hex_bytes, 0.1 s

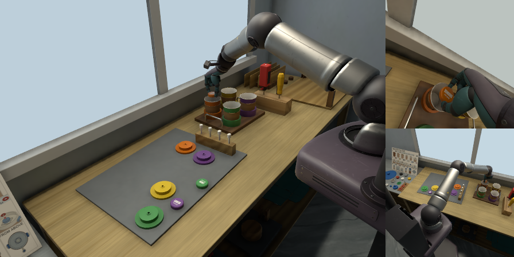R 64 505 1233, 0 100 0, -55 0 84, 24, tips 15 19 124, 15 70 126, 7 45 63, -10 42 56, -22 42 51. Base. Camera 645, -3 49 87, 100 5 0

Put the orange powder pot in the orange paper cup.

7FD80D827800800800E8F800800800800800800800800800800800800800800800800800800
